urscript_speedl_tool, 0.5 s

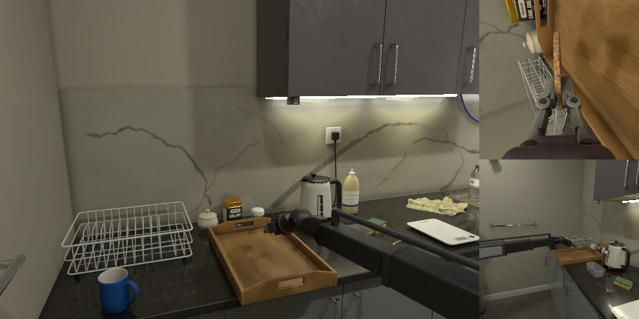R 89 461 1041, -47 47 75, 24 88 -40, 5. Camera 582, 0 20 98, 100 1 0

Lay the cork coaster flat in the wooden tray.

speedl(in_tool([0.000, 0.088, 0.046, 0.00, 0.00, 0.01]), a=5)
rq_move(255)
